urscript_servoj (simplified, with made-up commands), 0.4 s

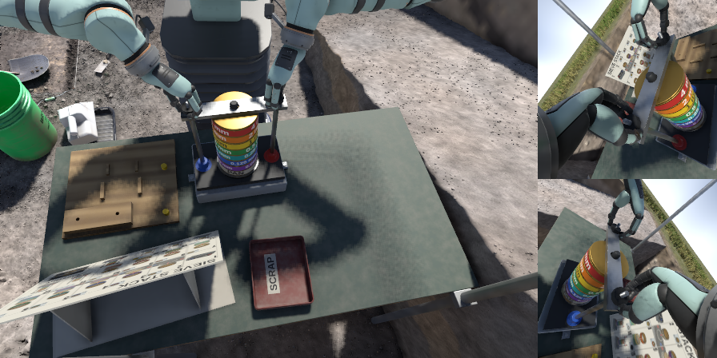R joints 84 58 -69 116 99 -62 34, 446 -45 1033, 0 0 -100, 46 89 0, 16, tips 10 31 101, 16 60 105, 4 57 103. L joints 70 74 -56 137 86 -84 83, 414 149 1034, 0 0 -100, -91 42 0, 28, tips 13 -20 105, 18 -63 105, 3 -58 105. Torso joints 269. Base. Camera 899 90 1587, -46 6 -89, 4 100 4
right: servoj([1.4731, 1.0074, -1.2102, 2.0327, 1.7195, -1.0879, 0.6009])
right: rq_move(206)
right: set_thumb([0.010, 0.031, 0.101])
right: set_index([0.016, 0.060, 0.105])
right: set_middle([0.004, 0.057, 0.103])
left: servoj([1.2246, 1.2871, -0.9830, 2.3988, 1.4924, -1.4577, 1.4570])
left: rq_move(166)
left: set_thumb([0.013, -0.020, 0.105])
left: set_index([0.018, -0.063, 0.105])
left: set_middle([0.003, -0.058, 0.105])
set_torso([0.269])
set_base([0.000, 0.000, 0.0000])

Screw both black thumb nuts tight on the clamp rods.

right: servoj([1.4766, 1.0028, -1.2113, 2.0426, 1.7205, -1.0888, 0.6092])
right: rq_move(253)
right: set_thumb([0.018, 0.058, 0.088])
right: set_index([0.017, 0.033, 0.096])
right: set_middle([0.004, 0.051, 0.102])
left: servoj([1.2195, 1.2912, -0.9811, 2.4018, 1.4880, -1.4529, 1.4543])
left: rq_move(235)
left: set_thumb([0.015, -0.048, 0.093])
left: set_index([0.017, -0.043, 0.100])
left: set_middle([0.003, -0.048, 0.101])
set_base([0.000, 0.000, -0.0001])
